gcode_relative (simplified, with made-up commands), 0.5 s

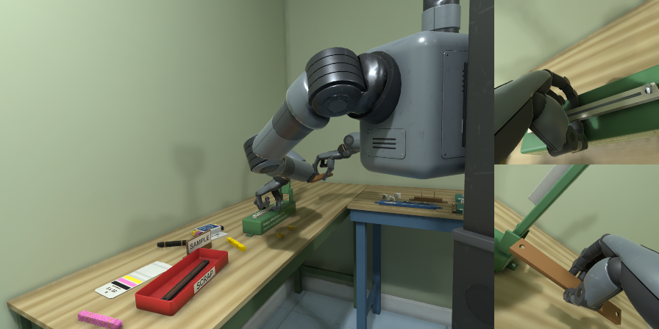R 785 -201 149, 30 19 -93, 80 48 35, 20, tips 17 25 124, 25 62 125, 6 62 124, -14 43 57. L 690 100 50, 2 -3 -100, -58 -81 2, 11, tips 17 -26 107, 25 -64 108, 6 -45 64, -14 -43 57. Camera -396 584 392, 93 -35 -13, -36 -93 -5

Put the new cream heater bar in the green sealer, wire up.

T1 G91 G1 X0.1 Y0.2 Z0.0 A0.0 B0.0 C0.0 S5.5
T1 M100 (thumb) -1.7 -0.2 -0.6
T2 G91 G1 X0.4 Y0.7 Z19.5 A0.0 B0.0 C0.0 S16.9
T2 M100 (index) 0.2 -2.4 0.7
T2 M100 (middle) 0.0 0.5 6.9
T2 M100 (ring) 0.4 0.8 6.4
